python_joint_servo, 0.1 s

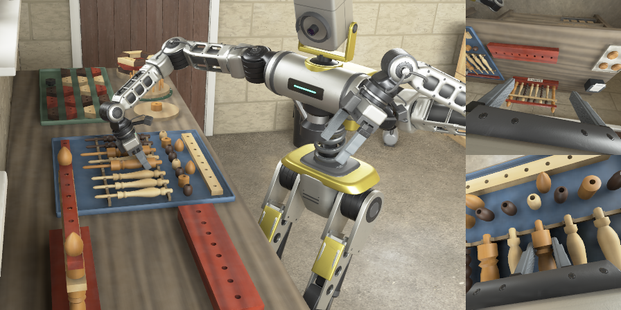R joints 69 81 -99 83 106 -86 28, 272 -472 37, -43 25 -87, 51 86 0, 33. L joints -16 100 52 122 116 -81 4, 368 274 395, 41 -34 -85, 64 77 0, 110. Torso joints 396. Base. Camera 1392 913 918, -67 -61 -43, -69 72 6
right.servo_j([1.202, 1.415, -1.728, 1.449, 1.849, -1.496, 0.483])
right.gripper.move(0.033)
left.servo_j([-0.288, 1.747, 0.902, 2.126, 2.031, -1.414, 0.062])
left.gripper.move(0.110)
torso.move(0.396)
base.move(0.000, 0.000, 0.000)

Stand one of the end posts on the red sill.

right.servo_j([1.245, 1.449, -1.687, 1.544, 1.832, -1.535, 0.540])
right.gripper.move(0.023)
